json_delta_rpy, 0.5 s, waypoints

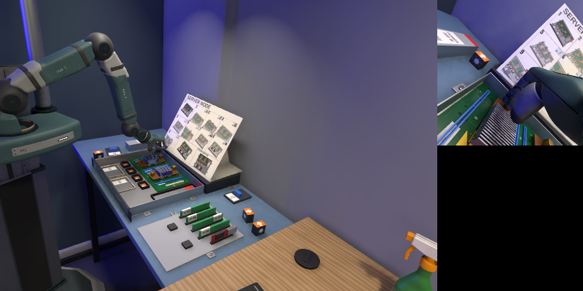R 197 564 895, 7 25 -97, 25 93 26, 0, tips 21 44 80, 18 46 124, 6 44 75. Base. Camera 1090 -450 1548, -45 80 -40, 85 52 9

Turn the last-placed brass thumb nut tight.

{"arm": {"position": {"x": 21.3, "y": -8.1, "z": -4.0}, "rotation": {"roll": 0.3, "pitch": 0.1, "yaw": -2.1}, "thumb": {"thumb_x": 0.6, "thumb_y": 0.7, "thumb_z": -0.1}, "index": {"index_x": -0.3, "index_y": 2.3, "index_z": 0.5}, "middle": {"middle_x": -0.1, "middle_y": -0.2, "middle_z": 0.1}}, "base": {"forward": -0.1, "left": 0.0, "turn_left": 0.0}}
